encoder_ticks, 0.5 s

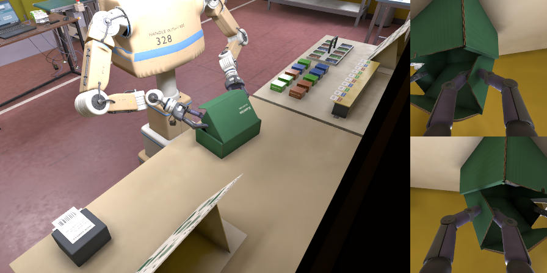R joints 39 43 -107 122 54 -42 -58, 392 -121 120, 80 43 -42, -47 88 0, 0, tips 0 -3 143, 0 11 147. L joints 15 41 -69 121 24 -38 -61, 400 107 118, 77 -47 -42, 52 85 1, 0, tips 0 6 144, 0 -9 147. Torso joints 606. Base. Camera 1033 -792 831, -53 55 -64, 72 69 -1
2494,2534,831,3441,2658,1575,1393,0,0,-3,143,0,11,147,2219,2514,1266,3425,2324,1621,1354,0,0,6,144,0,-9,147,606,0,0,2048

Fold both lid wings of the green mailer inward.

2493,2532,829,3433,2651,1580,1399,0,0,4,140,0,-8,137,2216,2514,1263,3422,2324,1628,1352,1,0,8,145,0,-11,147,606,0,0,2048
